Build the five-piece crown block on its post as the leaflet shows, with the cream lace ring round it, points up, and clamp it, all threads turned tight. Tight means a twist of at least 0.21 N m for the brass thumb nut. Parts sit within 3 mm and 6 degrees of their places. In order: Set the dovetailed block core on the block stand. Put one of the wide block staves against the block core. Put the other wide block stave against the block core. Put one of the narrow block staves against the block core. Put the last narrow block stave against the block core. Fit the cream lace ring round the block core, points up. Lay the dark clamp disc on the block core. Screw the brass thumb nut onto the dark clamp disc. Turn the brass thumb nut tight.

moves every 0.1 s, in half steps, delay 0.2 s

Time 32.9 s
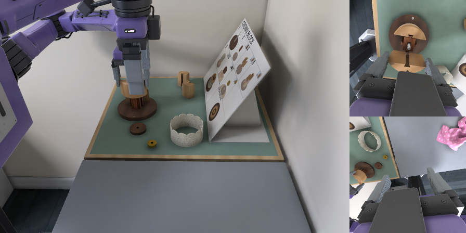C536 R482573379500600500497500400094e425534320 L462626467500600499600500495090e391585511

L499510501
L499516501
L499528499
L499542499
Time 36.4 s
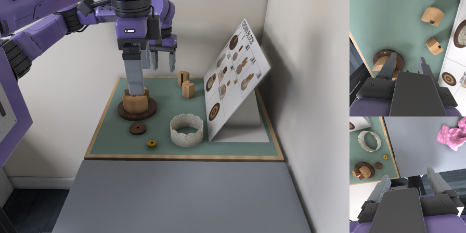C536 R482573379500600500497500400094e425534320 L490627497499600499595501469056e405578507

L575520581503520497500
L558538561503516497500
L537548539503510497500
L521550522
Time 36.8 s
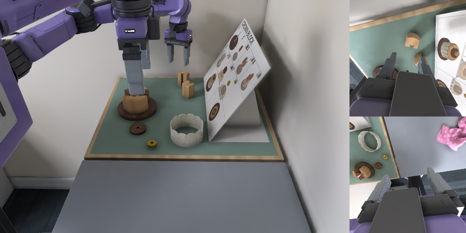C536 R482573379500600500497500400094e425534320 L503628511499600499590501457056e419576499

L508536510
hold
hold
hold
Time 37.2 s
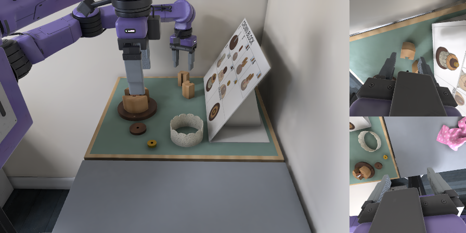C536 R482573379500600500497500400094e425534320 L507635515500600500589500454056e425579495

hold
L501516501
L500530503500502500500
L499540501
L500538500e500522503
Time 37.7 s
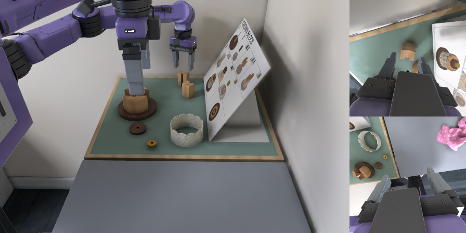C536 R482573379500600500497500400094e425534320 L507636515500600500589500454056e425579496

L500526500e501514501
Le501512501
hold
hold
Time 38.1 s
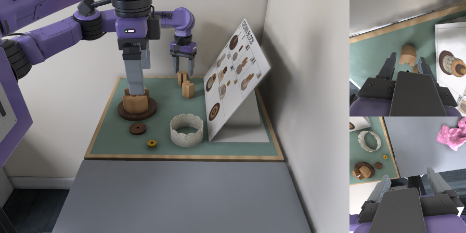C536 R482573379500600500497500400094e425534320 L507642515500600500588500453056e425582496

hold
L499500499500500500472
hold
hold
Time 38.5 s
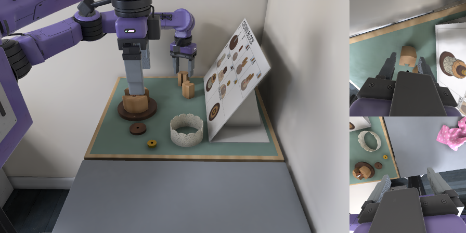C536 R482573379500600500497500400094e425534320 L507643515500600500588500453056e425582496

L500500500
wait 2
L500480500
L500458500
L500424500
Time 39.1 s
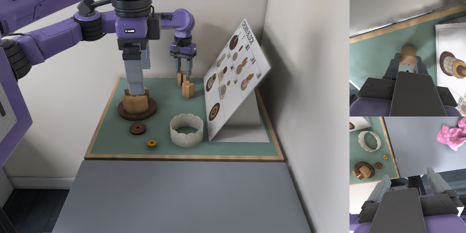C536 R482573379500600500497500400094e425534320 L507643515500600500588500453039e425582496

L499400499
L494382492500504500500
L488380484499510501500
L468398463499526501500
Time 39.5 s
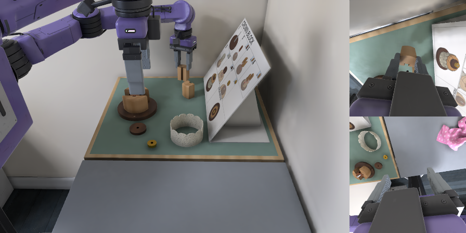C536 R482573379500600500497500400094e425534320 L507633515500600500588500453039e425579496

L449424443500544500500e445482537
L429456420500560500500e423506552
L417480407500572500500
L410492397500578503500
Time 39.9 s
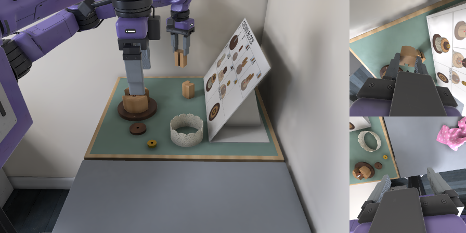C536 R482573379500600500497500400094e425534320 L503616511500600500582500443039e420573498

L408498393500582503500
L406500392500582503500
L406500392499582501500
L410504397499578501500
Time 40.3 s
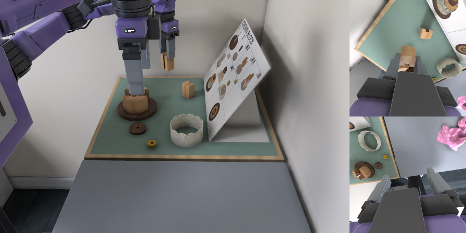C536 R482573379500600500497500400094e425534320 L490614495501600501553500415039e408576505

L417508404499572504500
L435524426500556503500
L456538447500540503500
L474550472499522501500
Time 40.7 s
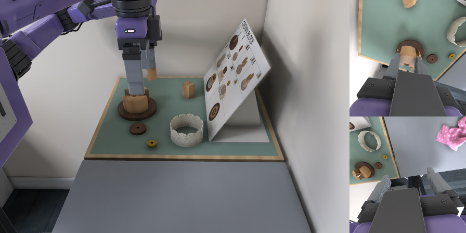C536 R482573379500600500497500400094e425534320 L475614479501600501512501401039e399579509

L486550485
L494536495
hold
L499506499500502500500
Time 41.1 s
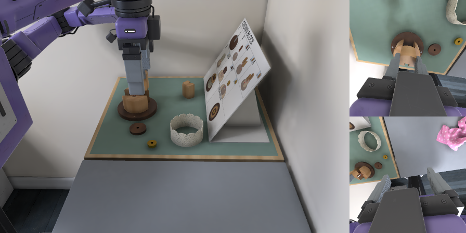C536 R482573379500600500497500400094e425534320 L470621472500600501495501400039e397581510

hold
hold
hold
L503500500
L503502500499500499500
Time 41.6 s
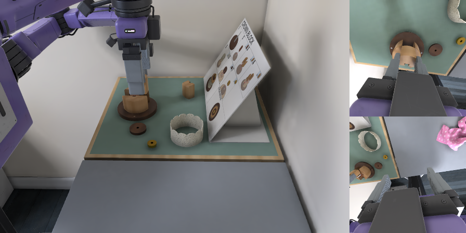C536 R482573379500600500497500400094e425534320 L470623472500600500494500400039e396582510

L504508498
L501514499
L500524500
L499534499
L500548500
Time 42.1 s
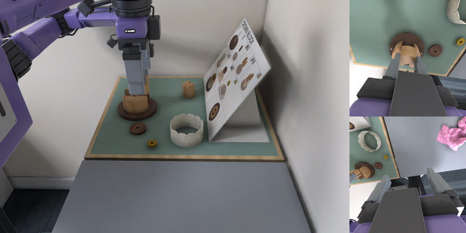C536 R482573379500600500497500400094e425534320 L470624472501600500494500400039e396582510

L500556500
L500554500
L500544500
L500528500
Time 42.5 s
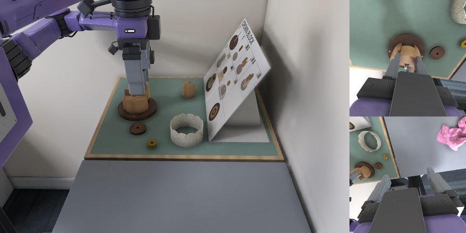C536 R482573379500600500497500400094e425534320 L470631472501600500494500400039e395583510

hold
hold
hold
hold
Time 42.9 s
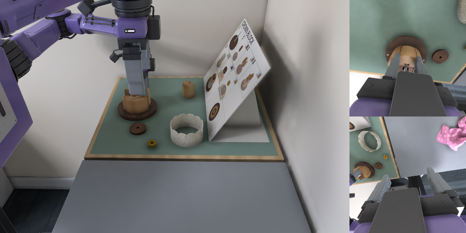C536 R482573379500600500497500400094e425534320 L470637472501600500494500400039e395584510

L499500499500500500513
hold
hold
hold
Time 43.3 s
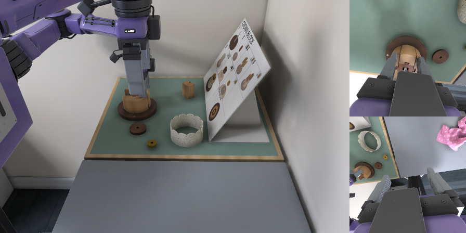C536 R482573379500600500497500400094e425534320 L470637472501600500494500400052e395584510

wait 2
L500480500
L501458501
L515442508500492500500
L533442517500482500500
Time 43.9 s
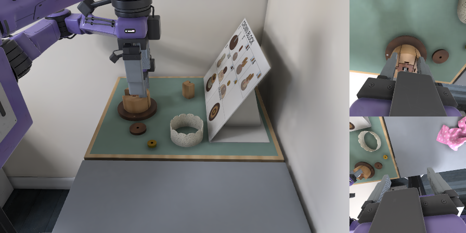C536 R482573379500600500497500400094e425534320 L470637472501600500494500400052e395584510

L565458532501466501500
L593476546500452500500e565478478
L615490558500442500500
L627498563500436500504
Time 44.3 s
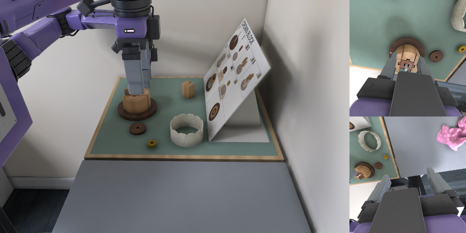C536 R482573379500600500497500400094e425534320 L474628474501600500502500400052e398581509

L629500565500434500500
L628504564501434499500
L612518555501442499500
L590534546501454499500
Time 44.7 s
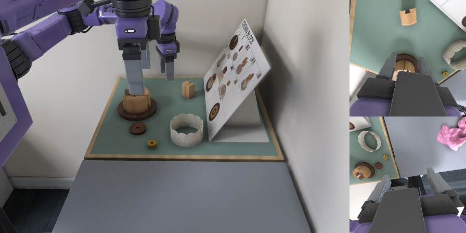C536 R482573379500600500497500400094e425534320 L493627484499600499535500406056e412577503

L558548531501470499500
L532552518
L513540506
hold
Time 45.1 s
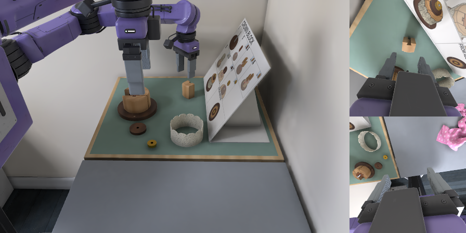C536 R482573379500600500497500400094e425534320 L509631492499600499559500420056e426576494

L501508501
hold
hold
hold
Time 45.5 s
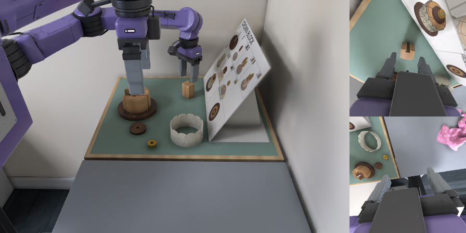C536 R482573379500600500497500400094e425534320 L511636492499600500562500421056e427578493

L499514501501498499500
L499528501e499514504
L497538503e497520506
L500538503
L500526500
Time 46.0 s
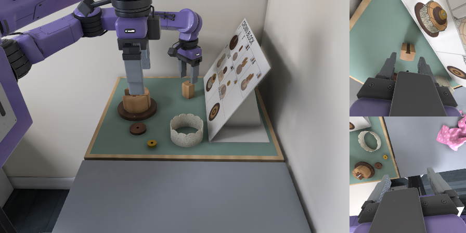C536 R482573379500600500497500400094e425534320 L511638493500600500562500422056e427578494

L500516500
hold
hold
hold
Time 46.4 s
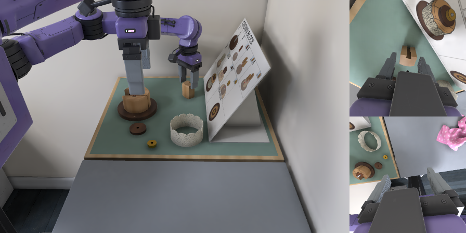C536 R482573379500600500497500400094e425534320 L511642493500600500562500422056e427581494

L500500500500500500472
hold
hold
hold
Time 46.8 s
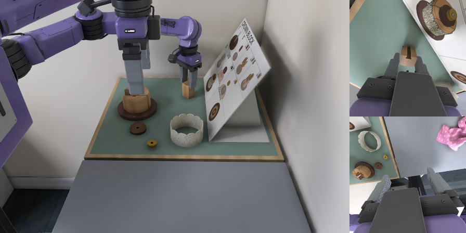C536 R482573379500600500497500400094e425534320 L511643493500600500562500422039e427581494

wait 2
L500480500
L500456500
L499420499
L497394497
L491378495500504500500
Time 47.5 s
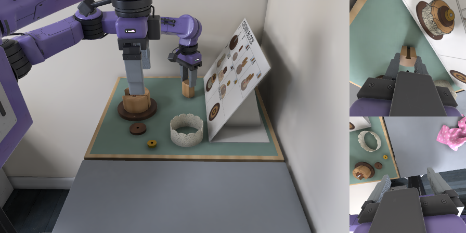C536 R482573379500600500497500400094e425534320 L511642493500600500562500422039e427580494

L478378491500508500500e485464505
L451400483500518500500
L419430473499528501500
L392462465499538501500
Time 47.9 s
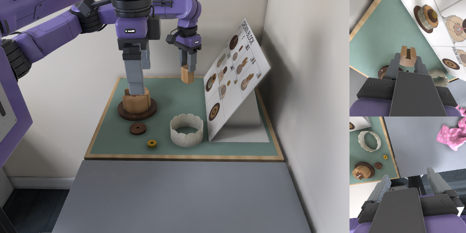C536 R482573379500600500497500400094e425534320 L510623492501600500561500421039e426573494

L375482457500546503500
L366494452500548503500
L363500449500550503500
L363502449500550503500
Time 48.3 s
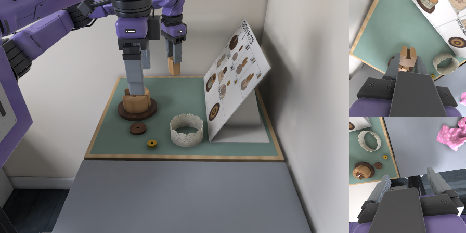C536 R482573379500600500497500400094e425534320 L495614488501600500546500411039e413573502

L363502449499550504500
L366502452499548504500
L376508456499546504500
L402522466499536501500
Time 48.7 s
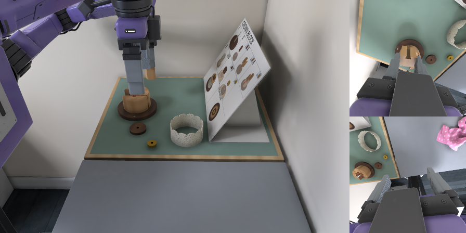C536 R482573379500600500497500400094e425534320 L474614480501600501520500402039e397579509

L432538474499526501500
L461550484
L481550491
L493536496
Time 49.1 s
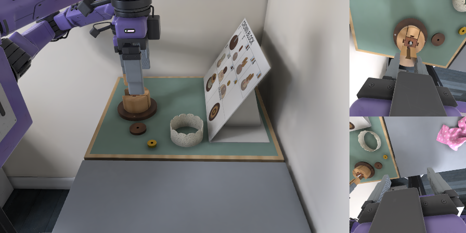C536 R482573379500600500497500400094e425534320 L457616474501600500498500400039e386587512

L497520500
hold
hold
hold
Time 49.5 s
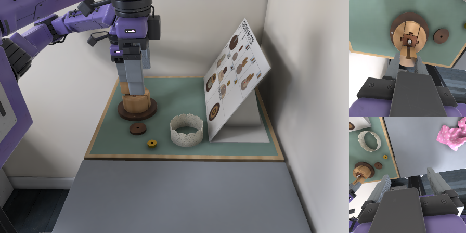C536 R482573379500600500497500400094e425534320 L454623473500600500495500400039e383590512

L501502499
L501504499501502501500
L501508499
L499514499
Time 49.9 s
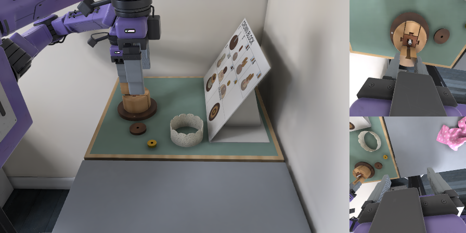C536 R482573379500600500497500400094e425534320 L454623473500600500495500400039e383590512

L499524499
L500534500
L500546500
L500556500
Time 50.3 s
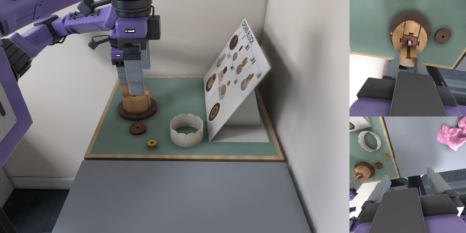C536 R482573379500600500497500400094e425534320 L454626473500600500495500400039e383590512

L500554500
L500544500
L500528500
hold
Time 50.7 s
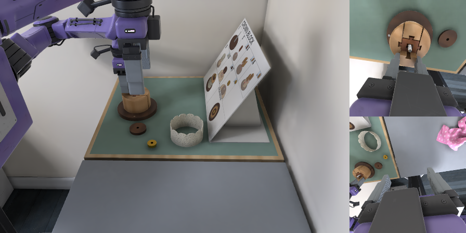C536 R482573379500600500497500400094e425534320 L454634473499600500495500400039e382592512

L499504499
hold
hold
L500500500501500499513
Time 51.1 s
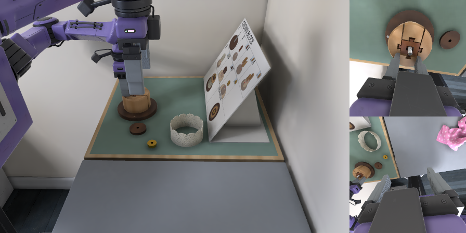C536 R482573379500600500497500400094e425534320 L454637473500600500495500400039e381592512

hold
hold
hold
hold
hold
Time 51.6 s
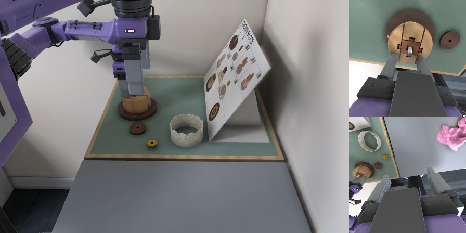C536 R482573379500600500497500400094e425534320 L454637473500600501495501400052e381592512

L500480500
L501460499
L512442489
L529442477
L556456456500498500500
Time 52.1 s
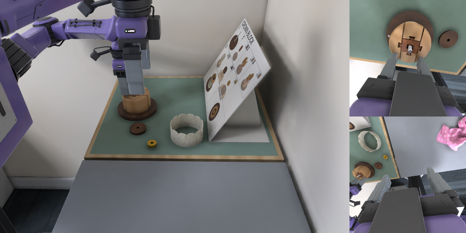C536 R482573379500600500497500400094e425534320 L454634473500600501495501400052e381592512

L582476436
L602490420e624426467
L611498412500498500514
L615500408
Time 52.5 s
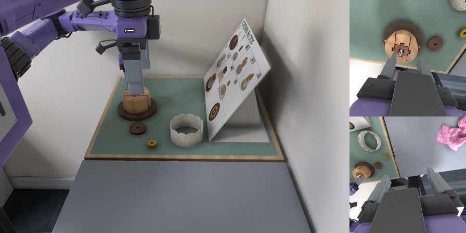C536 R482573379500600500497500400094e425534320 L463627466500600501495501400052e391584511

L617500406499498499500
L617500406
L617500406e614474412
L615502408
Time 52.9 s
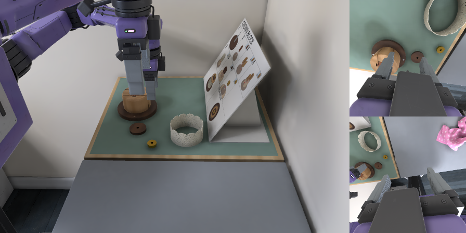C536 R482573379500600500497500400094e425534320 L482627452499600501497501400066e413573503

L610508411497498497500
L592526424
L571544442
L544556467
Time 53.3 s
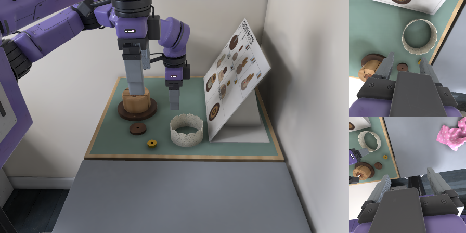C536 R482573379500600500497500400094e425534320 L500627437499600501497500400066e431569487

L522556485500500497500
L508542497
hold
hold
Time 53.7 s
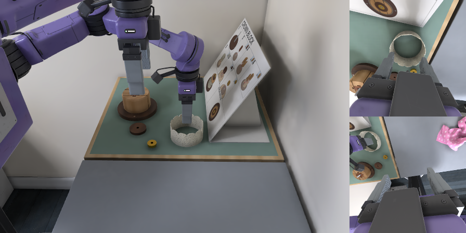C536 R482573379500600500497500400094e425534320 L507635431499600500498500400066e438571478

hold
hold
L500516500500502500500e500512503
L499530501e503520503
L499540501500504500500e502522504
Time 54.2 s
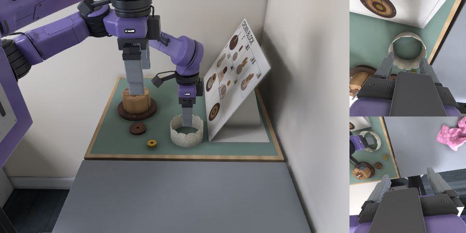C536 R482573379500600500497500400094e425534320 L507637431500600500498500400066e439572478

L499540501e503520503
L500528500
L500516500500500500517
L500504500
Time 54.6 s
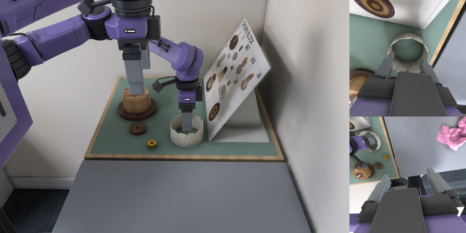C536 R482573379500600500497500400094e425534320 L507642432500600500496500400066e439575479

hold
hold
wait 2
L499480499
L499456499
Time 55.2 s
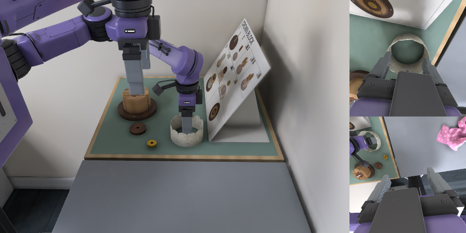C536 R482573379500600500497500400094e425534320 L507644432500600500496500400080e439576479

L500420500
L499394501e490460499
L492378506500496500500e485452502
L481380515500488500500e477452511
